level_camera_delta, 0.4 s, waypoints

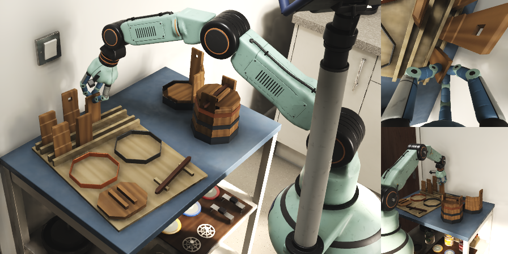R -240 946 1361, -35 93 8, -62 -29 73, 6, tips 0 -14 146, 6 7 144, -6 8 143. Base. Camera 1079, 5 61 79, 100 -7 0

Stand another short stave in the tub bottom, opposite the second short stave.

R522463516505500501494t500515492i489490492m509491493 B500500500
